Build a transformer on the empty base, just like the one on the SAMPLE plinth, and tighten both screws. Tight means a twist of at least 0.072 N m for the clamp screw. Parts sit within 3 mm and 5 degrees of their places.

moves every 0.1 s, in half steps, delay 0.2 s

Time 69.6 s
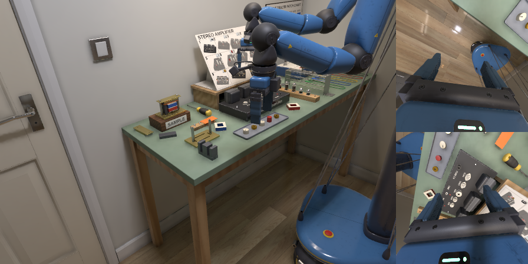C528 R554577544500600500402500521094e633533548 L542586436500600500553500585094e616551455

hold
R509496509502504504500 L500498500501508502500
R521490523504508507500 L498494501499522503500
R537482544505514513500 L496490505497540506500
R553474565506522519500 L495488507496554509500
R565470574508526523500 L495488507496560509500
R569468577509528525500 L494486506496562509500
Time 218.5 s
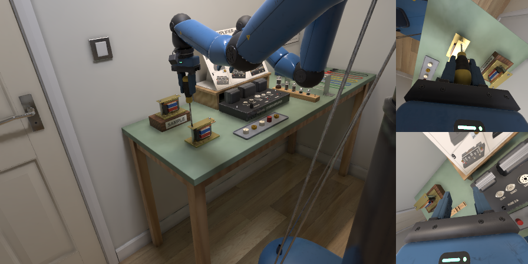C528 R524578550466583544594528519050e588564468 L484578483500600499416501554030e526532416

L500490500
hold
hold
hold
L500492500
L503484501500496500500
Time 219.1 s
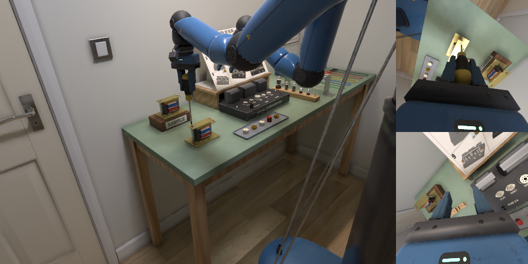C528 R524577550466583544594528519050e588564468 L484576483500600500416500554030e526532416

L509478504500474500500
L514478509500448500500
L518486513500424500500
L524496514500408500500
L526500518502400499500
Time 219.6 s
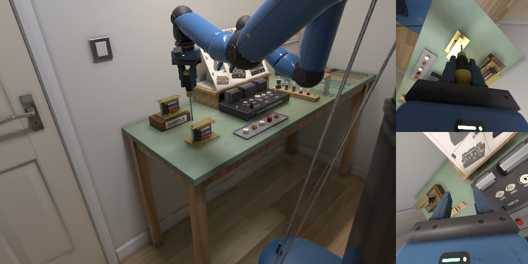C528 R524577550466583544594528519050e588564468 L486572484499600500406500535030e527531417

L526500518502400499500
L525500516500400500500
L526500518500398500500
L526498518502398499500
L526498518502400499500
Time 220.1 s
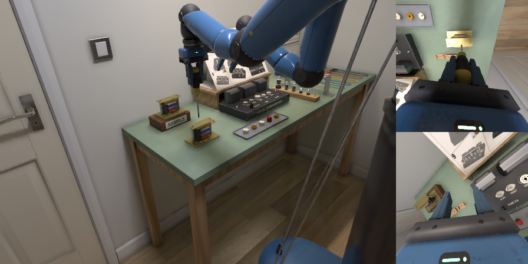C528 R524577550466583544594528519050e588564468 L492572489500600500416500446030e530530420

L526500518500402500500
L523500517500404500500
L521500514500412500500
L520500512502424499500
L515502510502438499500
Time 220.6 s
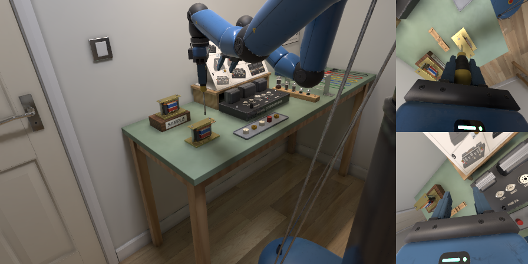C528 R524577550466583544594528519050e588564468 L500572494500600500504500400030e533528423

L511504508500452500500
L506504503500472500500
L503506501500490500500
L500506500
L500504500
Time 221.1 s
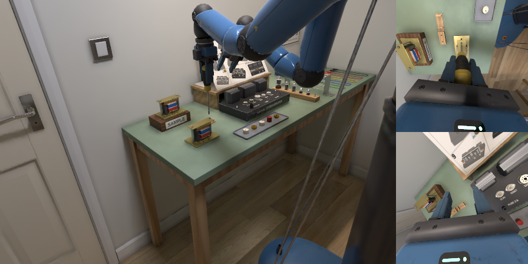C528 R524577550466583544594528519050e588564468 L503574496500600500548500412030e535528424

L500502500
L502502499
hold
hold
hold
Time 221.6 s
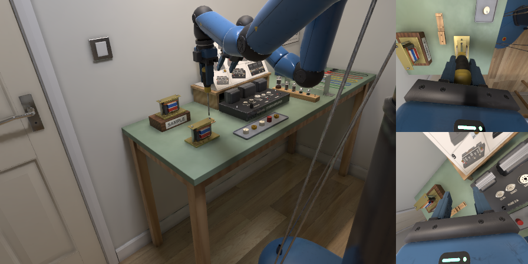C528 R524577550466583544594528519050e588564468 L503575496500600500548500412030e535528424

L500504500
L500508500
L500506500
L500504500
L500504500
L499506498
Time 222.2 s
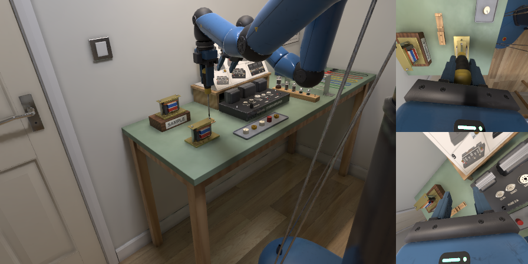C528 R524577550466583544594528519050e588564468 L503576497500600500548500412030e535528424

L499506498
L502504499
L500504500
L500504500
hold
